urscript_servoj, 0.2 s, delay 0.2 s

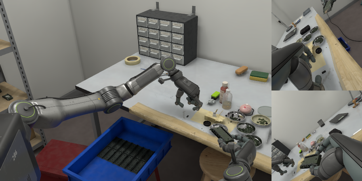R joints 71 -2 35 73 -52 16, 851 190 117, -24 93 -29, 97 25 0, 21, tips 18 29 148, 18 83 149, 8 54 75, -12 51 67, -26 49 60. L joints 52 48 58 64 -89 -40, 781 519 42, 0 0 -100, -80 60 0, 29, tips 19 -23 128, 19 -88 130, 8 -52 88, -12 -48 78, -26 -46 71. Torso joints 490. Camera 500 -600 837, 3 86 -51, 99 -8 -8
servoj([1.2412, -0.0381, 0.6060, 1.2820, -0.8997, 0.2738]) # right
rq_move(207) # right
set_thumb([0.018, 0.029, 0.148]) # right
set_index([0.018, 0.083, 0.149]) # right
set_middle([0.008, 0.054, 0.075]) # right
set_ring([-0.012, 0.051, 0.067]) # right
set_little([-0.026, 0.049, 0.060]) # right
servoj([0.9150, 0.8331, 1.0040, 1.1146, -1.5504, -0.7063]) # left
rq_move(191) # left
set_thumb([0.019, -0.023, 0.128]) # left
set_index([0.019, -0.088, 0.130]) # left
set_middle([0.008, -0.052, 0.088]) # left
set_ring([-0.012, -0.048, 0.078]) # left
set_little([-0.026, -0.046, 0.071]) # left
set_torso([0.490])

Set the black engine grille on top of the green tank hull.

servoj([1.2288, -0.0391, 0.6368, 1.2646, -0.9069, 0.2964]) # right
rq_move(241) # right
set_thumb([0.019, 0.050, 0.142]) # right
set_index([0.021, 0.061, 0.143]) # right
set_middle([0.008, 0.053, 0.075]) # right
set_ring([-0.012, 0.052, 0.067]) # right
servoj([0.9152, 0.8324, 1.0048, 1.1118, -1.5506, -0.7043]) # left
rq_move(190) # left
set_thumb([0.019, -0.024, 0.128]) # left
set_little([-0.025, -0.046, 0.071]) # left
